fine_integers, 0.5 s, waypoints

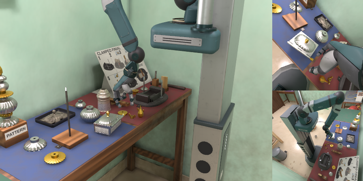R 291 111 107, -34 6 -94, 94 9 -33, 32, tips 15 14 125, 15 80 125, 7 43 72. Base. Camera -310 1128 611, 44 -83 -35, -88 -47 1
29144,11126,10722,-19163,-20819,2677,3242,1470,1406,12468,1524,7990,12542,669,4307,7191,0,0,0

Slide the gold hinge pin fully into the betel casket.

27384,10177,14922,-19327,-20671,2610,3296,1483,1410,12473,1500,8069,12537,668,4305,7375,37,0,-1
